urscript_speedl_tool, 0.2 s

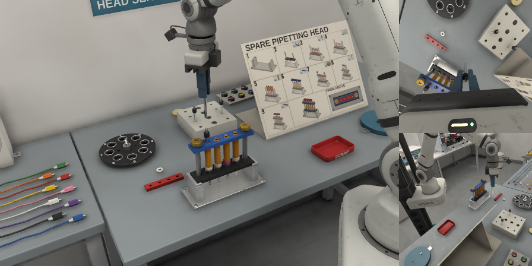R -14 445 928, 0 100 -1, 40 0 92, 13. Base. Camera 665, -3 52 85, 100 6 0

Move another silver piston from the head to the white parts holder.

speedl(in_tool([0.135, 0.169, 0.064, -0.01, 0.00, 1.36]), a=5)
rq_move(235)
set_base([0.000, 0.000, 0.00])
